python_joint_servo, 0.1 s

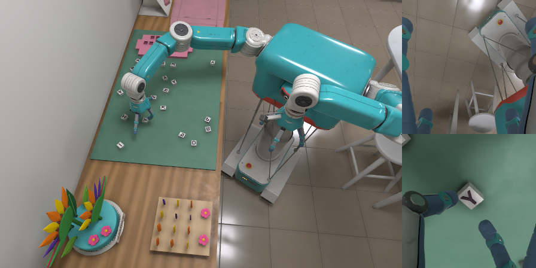R joints 86 73 -86 62 -76 83 75, 547 -514 56, 0 0 -100, -35 94 0, 34, tips 0 -24 123, 96 0 109, 0 24 123, -95 0 110. L joints 124 38 -78 83 -58 97 -16, 417 34 271, 0 0 -100, 0 -100 0, 126, tips 0 73 123, 73 0 123, 0 -73 123, -73 0 123. Torso joints 338. Base. Camera 929 49 983, -42 -28 -86, -58 82 2
right.servo_j([1.496, 1.282, -1.499, 1.088, -1.320, 1.456, 1.311])
right.gripper.move(0.034)
right.move_thumb(0.000, -0.024, 0.123)
right.move_index(0.096, 0.000, 0.109)
right.move_middle(0.000, 0.024, 0.123)
right.move_ring(-0.095, 0.000, 0.110)
left.servo_j([2.159, 0.655, -1.363, 1.451, -1.006, 1.696, -0.275])
left.gripper.move(0.126)
left.move_thumb(0.000, 0.073, 0.123)
left.move_index(0.073, 0.000, 0.123)
left.move_middle(0.000, -0.073, 0.123)
left.move_ring(-0.073, 0.000, 0.123)
torso.move(0.338)
base.move(0.000, 0.000, 0.000)

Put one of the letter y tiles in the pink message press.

right.servo_j([1.473, 1.291, -1.501, 1.116, -1.328, 1.419, 1.328])
right.gripper.move(0.035)
right.move_thumb(0.000, -0.023, 0.124)
right.move_ring(-0.096, 0.000, 0.109)
left.servo_j([2.159, 0.653, -1.364, 1.450, -1.006, 1.696, -0.275])
